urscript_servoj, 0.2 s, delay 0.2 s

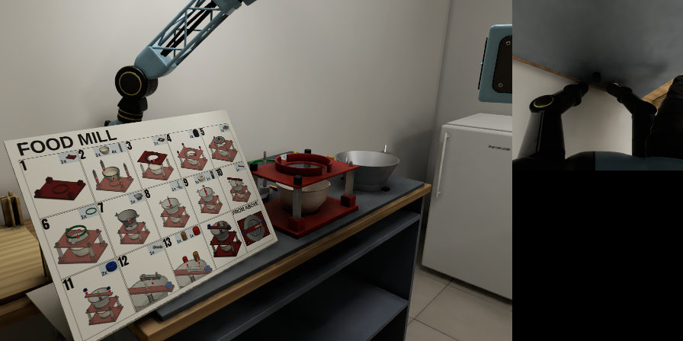R joints 12 77 28 62 -40 31 -77, 983 59 63, 29 10 -95, -18 98 5, 31, tips 0 -28 175, 30 125 157, 0 26 178, -30 124 157. Torso joints 687. Base. Camera 175 722 393, 47 -83 -29, -87 -49 0
servoj([0.2080, 1.3434, 0.4938, 1.0902, -0.6949, 0.5393, -1.3367])
rq_move(204)
set_thumb([0.000, -0.028, 0.175])
set_index([0.030, 0.125, 0.157])
set_middle([0.000, 0.026, 0.178])
set_ring([-0.030, 0.124, 0.157])
set_torso([0.687])
set_base([0.000, 0.000, 0.0000])

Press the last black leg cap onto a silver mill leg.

servoj([0.2013, 1.3821, 0.4898, 1.0554, -0.6966, 0.5317, -1.3458])
rq_move(203)
set_index([0.030, 0.124, 0.157])
set_middle([0.000, 0.025, 0.178])
set_base([0.000, 0.000, -0.0003])
